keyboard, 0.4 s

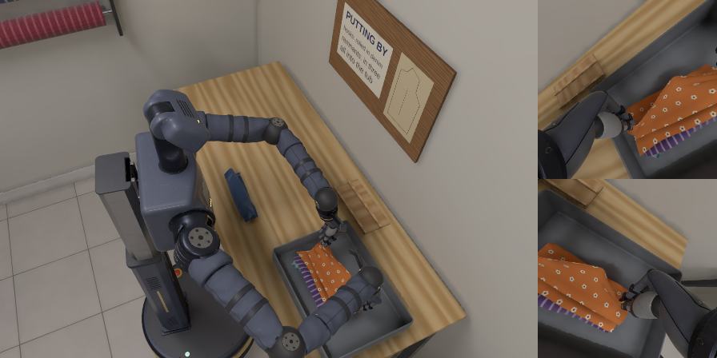R 282 1313 535, -46 89 -6, 83 45 31, 0, tips 13 44 125, 22 50 126, 2 48 126, -13 47 122, -27 49 109. L 208 1308 729, -38 89 -26, -83 -45 -32, 0, tips 12 -46 124, 21 -49 125, 2 -48 126, -13 -47 122, -28 -49 109. Base. Camera 1414, 1 79 61, 100 -1 0

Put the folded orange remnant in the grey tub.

R> a4 r26 s4 i1 l5 L> a6 r30 w2 i2 l4
